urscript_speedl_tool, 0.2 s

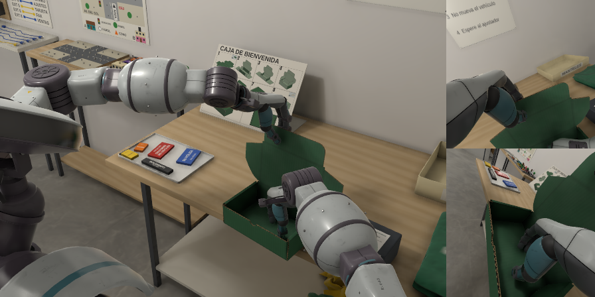R 149 874 998, 2 100 0, -15 0 99, 47, tips 22 24 154, 30 92 155, 6 92 154. L 153 637 1107, 33 94 0, -66 24 -71, 8, tips 22 -42 153, 30 -71 155, 6 -70 155. Base. Camera 898, -1 52 85, 100 1 0

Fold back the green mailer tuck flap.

speedl(in_tool([0.000, 0.000, 0.000, 0.00, 0.00, 0.00]), a=5) # right
rq_move(148) # right
set_thumb([-0.006, 0.004, 0.001]) # right
set_index([-0.002, -0.001, -0.006]) # right
set_middle([0.000, 0.000, 0.000]) # right
speedl(in_tool([0.002, 0.023, -0.001, 0.69, -0.01, 0.19]), a=5) # left
rq_move(254) # left
set_thumb([0.000, -0.012, 0.000]) # left
set_index([0.000, -0.001, -0.001]) # left
set_middle([0.000, 0.015, 0.001]) # left
set_base([0.000, 0.000, 0.00])
